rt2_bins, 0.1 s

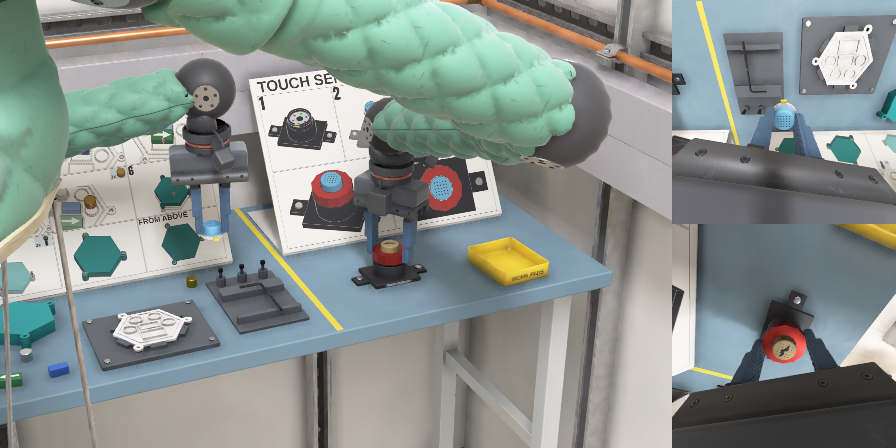R 819 -284 47, 0 0 -100, -26 -97 0, 54. L 656 -53 131, 0 0 -100, -46 89 0, 27. Base. Camera -679 -692 798, 86 29 -41, 31 -95 -1

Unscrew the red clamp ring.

0 128 128 128 128 128 169 151 128 128 128 128 128 128 204 128 128 128
